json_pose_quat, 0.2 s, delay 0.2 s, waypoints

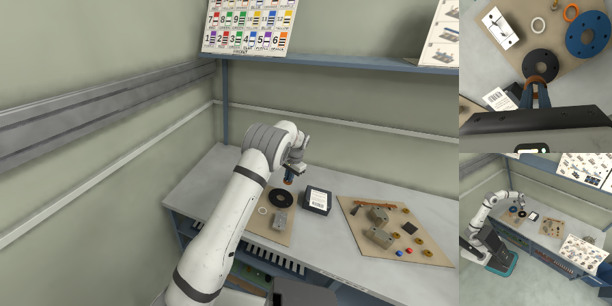R -196 -606 172, 0 0 -100, 75 -66 0, 9. Base. Head -77 36. Camera -58 64 780, 18 -79 -58, -98 -22 0
{"arm": {"position": [-0.196, -0.606, 0.172], "rotation": [0.002, -0.912, -0.411, -0.002], "gripper": 0.009}, "base": [0.000, 0.000, 0.000], "head": [-1.350, 0.625]}

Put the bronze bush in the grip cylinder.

{"arm": {"rotation": [0.001, -0.912, -0.411, 0.000], "gripper": 0.014}, "base": [-0.020, 0.000, -0.004], "head": [-1.346, 0.625]}
